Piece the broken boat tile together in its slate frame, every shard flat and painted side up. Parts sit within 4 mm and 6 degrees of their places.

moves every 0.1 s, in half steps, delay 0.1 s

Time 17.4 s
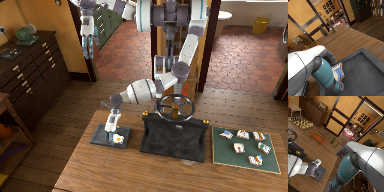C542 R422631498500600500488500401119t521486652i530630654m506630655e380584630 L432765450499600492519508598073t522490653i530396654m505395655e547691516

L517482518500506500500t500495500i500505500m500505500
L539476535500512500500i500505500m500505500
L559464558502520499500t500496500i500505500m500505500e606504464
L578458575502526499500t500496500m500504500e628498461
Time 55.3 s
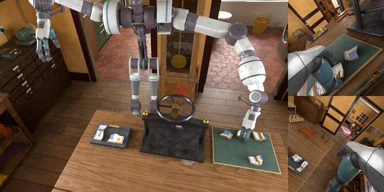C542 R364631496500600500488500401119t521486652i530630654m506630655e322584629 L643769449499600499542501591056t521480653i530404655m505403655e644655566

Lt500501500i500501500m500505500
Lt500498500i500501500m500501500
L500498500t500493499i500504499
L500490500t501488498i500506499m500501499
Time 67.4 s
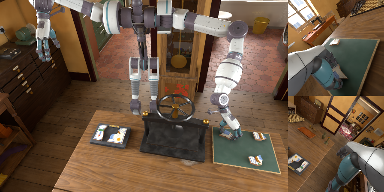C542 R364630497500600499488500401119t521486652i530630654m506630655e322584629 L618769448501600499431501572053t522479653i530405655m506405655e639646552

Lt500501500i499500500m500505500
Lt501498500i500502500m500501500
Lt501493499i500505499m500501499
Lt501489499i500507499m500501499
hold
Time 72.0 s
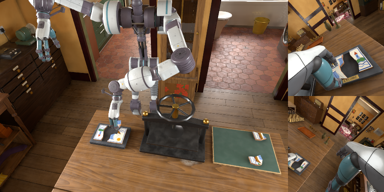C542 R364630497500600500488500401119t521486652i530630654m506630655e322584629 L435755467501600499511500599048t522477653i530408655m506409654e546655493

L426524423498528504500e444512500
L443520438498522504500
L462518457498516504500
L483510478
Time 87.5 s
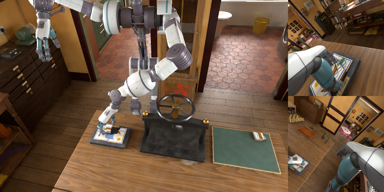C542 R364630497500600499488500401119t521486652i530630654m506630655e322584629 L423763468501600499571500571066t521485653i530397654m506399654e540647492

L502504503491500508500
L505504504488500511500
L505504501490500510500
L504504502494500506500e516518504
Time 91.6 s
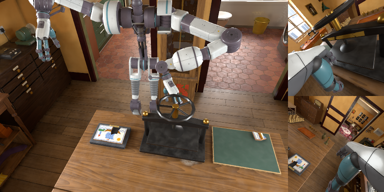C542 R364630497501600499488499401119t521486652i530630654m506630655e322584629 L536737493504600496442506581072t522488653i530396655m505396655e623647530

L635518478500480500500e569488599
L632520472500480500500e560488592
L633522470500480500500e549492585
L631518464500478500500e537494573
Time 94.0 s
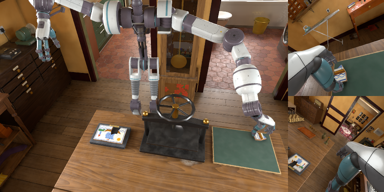C542 R364630497500600499488499401119t521486652i530630654m506630655e322584629 L667763444501600501401501487072t522488653i530396655m505396655e631653541

L499508498t500499500i500501500m500501500
L498520497
L498526497
L499526498t500496500i500503500m500502500
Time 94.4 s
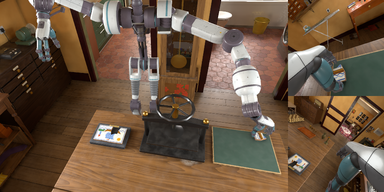C542 R364630497500600499488500401119t521486652i530630654m506630655e322584629 L667766444502600501401502486070t522488653i530397655m506396655e630654540

L500518500t500498500i500502500
L500510500t500496500i500505500m500505500
L500504500t500496500i500505500m500505500
Lt500496500i500505500m500505500
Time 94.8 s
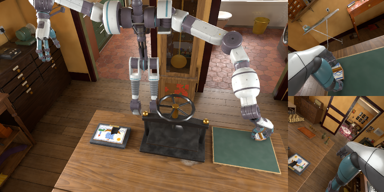C542 R364630497500600499488500401119t521486652i530630654m506630655e322584629 L667769443502600501401502487064t522484653i530400655m506400655e628656539

Lt500496500i500505500m500505500
Lt500501500i499500500m500505500
Lt500497500i500502500m500501500
L500494500t500492499i500504499m500501499
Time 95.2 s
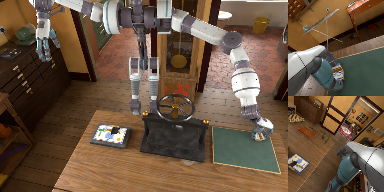C542 R364630497500600499488500401119t521486652i530630654m506630655e322584629 L667769443502600501401502486059t522483653i530403655m506405655e628656539

L500484500t500488499i500506499m500501499
L493478504500502500500t500490499m500502499e510480510
L479476512500506500500t501489499i500508499m500505499e517474518
L456468523500512500500
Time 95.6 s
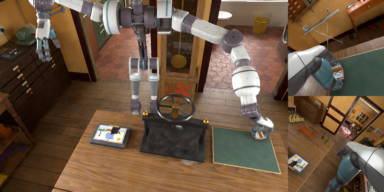C542 R364630496500600500488500401119t521486652i530630654m506630655e322584629 L666766444502600501401502488056t521481653i530404654m506404654e630654540

L431456537500518500500
L411452549500524500500
L394454556501528502500
L385464561501530502500e535474561
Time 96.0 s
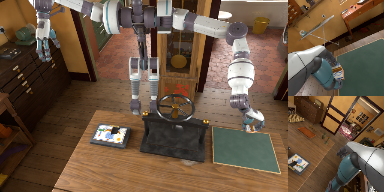C542 R364630497500600500488500401119t521486652i530630654m506630655e322584629 L650757452503600500400503502056t522481653i530405654m506404654e638647551

L384474562501530502500e527480551
L381484562504530502500e520488539
L379496563504530502500e514496529
L378502561502528503500e508500518
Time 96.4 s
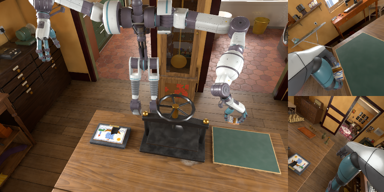C542 R364631497500600500488500401119t521486652i530630654m506630655e322584629 L626752466503600500403503524056t522481653i530405654m506405654e644643562

L378506561502528503500
L378510561503528501500
L377512559503526501500
L375512556501524502500e485510470
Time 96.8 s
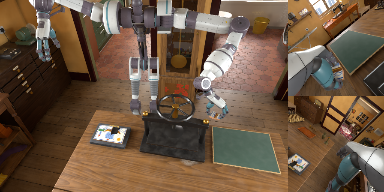C542 R364630497500600500488500401119t521486652i530630654m506630655e322584629 L600753479503600499410503543056t522481653i530405654m506405654e645644564

L374512554501522502500e480508458
L375508551503520501500e471514445
L374506550503518501500e463520436
L371502544501516502500e455522426
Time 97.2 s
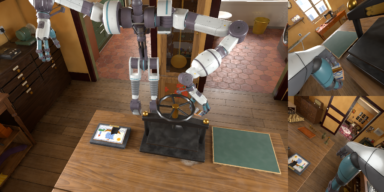C542 R364630497500600500488500401119t521486652i530630654m506630655e322584629 L574754490502600499418502557056t522481653i530405654m506405654e641647556

L371498540501514502500e445524416
L369492536503512501500e435526411
L369490534503512501500e421528407
L367488530503512501500e411530406
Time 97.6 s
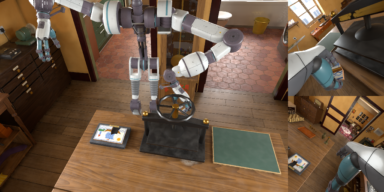C542 R364630497500600500488500401119t521486652i530630654m506630655e322584629 L546753499502600499424502565056t522481653i530405654m506405654e629652539

L368488528503510501500e400532407
L366484520500510500500e392532412
L366484515500512500500e383528417
L366488508503516501500e380526424
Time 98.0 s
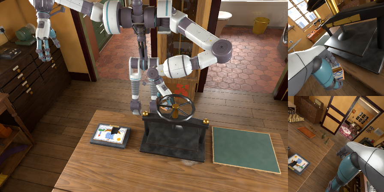C542 R364630497500600500488500401119t521486652i530630654m506630655e322583629 L518750504502600499429502570056t522481653i530405654m506405654e608659519

L366490499503518501500e380522433
L366492487500520500500e381514442
L367494477498522501500e384504451
L372502463501526502500e395498461
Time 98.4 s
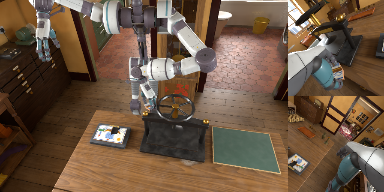C542 R364630496500600500488500401119t521486652i530630654m506630655e322584629 L490749503502600499439502579056t522481653i530405654m506405654e582663504

L377508451501530502500e408494468
L385514437499534503500e421488474
L393520426499538503500e432486482
L398524416499540503500e441486486
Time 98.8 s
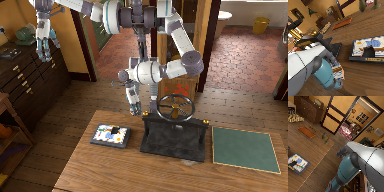C542 R364631497500600500488500401119t521486652i530630654m506630655e322584629 L464751492502600500459501591056t522481653i530405654m506405654e561662497

L401528412499540503500e446488490
L409530414498540504500e452494493
L417528416498538504500e458496494
L435526431498530504500e466502497
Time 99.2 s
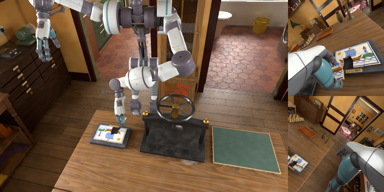C542 R364630497500600499488499401119t521486652i530630654m506630655e322583629 L443757475502600500486501599056t522481653i530405654m506405654e547660494

L451520447498522504500e477504500
L472510468498514504500e489502502
L492504486
L502502496499502503500
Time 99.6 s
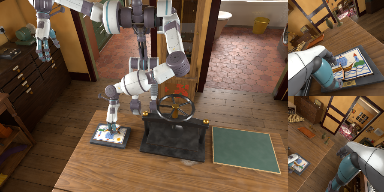C542 R364630496500600499488500401119t521486652i530630654m506630655e322583629 L433761466501600499500501600056t522481653i530405654m506405654e540660494

hold
hold
L503504498
L502510496499502503500
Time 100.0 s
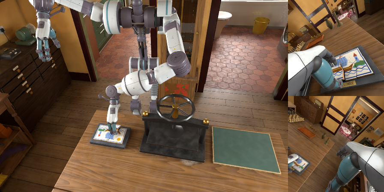C542 R364630497500600499488500401119t521486652i530630654m506630655e322583629 L434761465500600499501501600056t522481653i530405654m506405654e540660494

L502512496
L501508497
L500506500496500500500
L500506504488500500500
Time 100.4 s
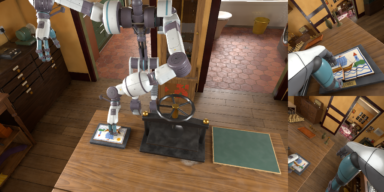C542 R364630497500600499488500401119t521486652i530630654m506630655e322584629 L434763465499600499502501600056t522481653i530405654m506405654e541662494

L500506507484500500500
L500504504484500500500
L499502503488500500500e490500499
L501500502
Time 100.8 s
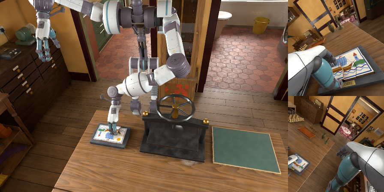C542 R364630497500600499488500401119t521486652i530630654m506630655e322584629 L434764465499599488502512599056t522481653i530405654m506405654e540664495

hold
hold
hold
L498500501500502500500
L498502501t500491499i500505500m500502500
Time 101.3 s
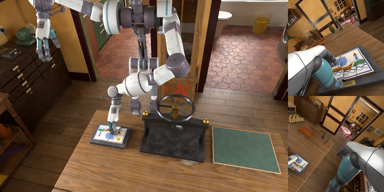C542 R364630497500600499488500401119t521486652i530630654m506630655e322584629 L434764465499599487502513599056t522481653i530405654m506405654e540663495

Lt500497500i500502500m500501500
L500502500t500501500i500499500m500499500
hold
Lt500501500i500499500m500499500
L501502502t500501500m500499500
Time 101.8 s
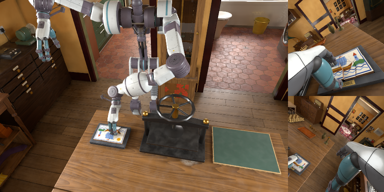C542 R364630497500600499488500401119t521486652i530630654m506630655e322584629 L434764465499599487502513599058t522482653i530403654m505403655e540664495

Lt500504500i500497500m500497500
Lt500506500i500496500m500496500
Lt500507500m500497500
Li500499500
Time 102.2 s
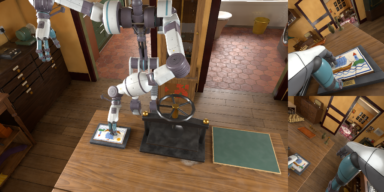C542 R364631497500600500488500401119t521486652i530630654m506630655e322584629 L434764465499599487502513599063t522484653i530400655m505400655e540664495

L500498500t500505500
L500492500t500505500
L503482501t500505500i500498500m500497500
L508472502502500499500t500504500i500494500m500493500
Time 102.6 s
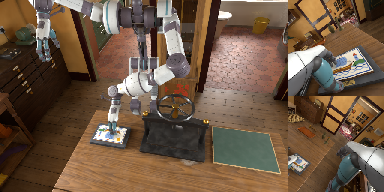C542 R364631496500600500488500401119t521486652i530630654m506630655e322584629 L434763466499599487503513599070t522489653i530399655m505399655e540663495

L518452503506500499500t499506500i500490500m500490500e527464494
L529426506511500498500t499507500i500489500m500490500e542444492
L537408509512500500500e554432494
L540404509514500501500t500503500e559432498
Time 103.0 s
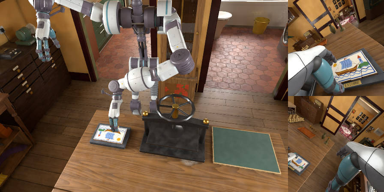C542 R364630497501600499488500401119t521486652i530630654m506630655e322584629 L438751467500600492503508600088t521496653i530388655m505388655e545656493

L536414510513500499500e552442502
L527434507511500498500e539456503
L516462504e522472501
L507484500
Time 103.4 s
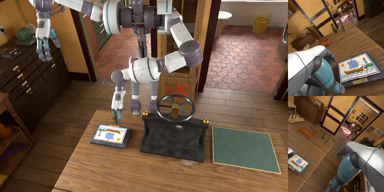C542 R364630497500600499488499401119t521486652i530630654m506630655e322584629 L445735469499600499503501600091t521498653i530386655m505386655e556644494

L500496500502500499500
hold
L500500500
hold
hold
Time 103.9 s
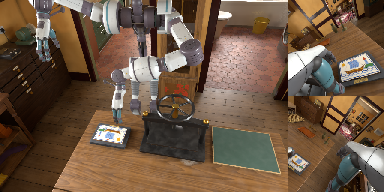C542 R364631496500600500488500401119t521486652i530630654m506630655e322584629 L446734469500600500503500600091t521498653i530386655m505386655e557643494

hold
hold
hold
hold
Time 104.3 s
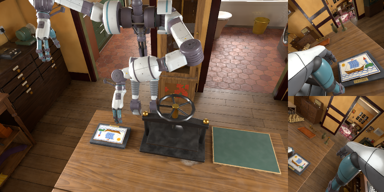C542 R364630497500600499488500401119t521486652i530630654m506630655e322584629 L446734469500600500503500600091t521498653i530386655m505386655e557643494

hold
hold
hold
hold
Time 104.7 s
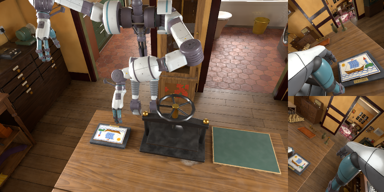C542 R364630497500600499488500401119t521486652i530630654m506630655e322584629 L446734469500600500503500600091t521498653i530386655m505386655e557643494

done
